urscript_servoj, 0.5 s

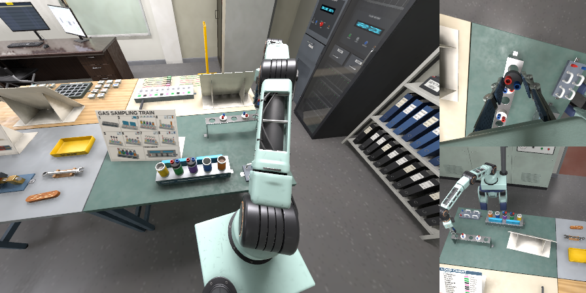R joints 24 59 -8 43 7 78 40, 631 -309 237, 0 0 -100, -94 -35 0, 44. Torso joints 444. Base. Head -16 52. Camera -8 114 754, 59 -17 -79, -28 -96 0
servoj([0.4268, 1.0298, -0.1317, 0.7531, 0.1180, 1.3616, 0.6962])
rq_move(173)
set_torso([0.444])
set_base([0.000, 0.000, 0.0000])
set_head([-0.2796, 0.9062])

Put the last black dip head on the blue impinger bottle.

servoj([0.3841, 0.7725, -0.0940, 1.0020, 0.0770, 1.3733, 0.4877])
rq_move(200)
set_head([-0.2797, 0.9050])
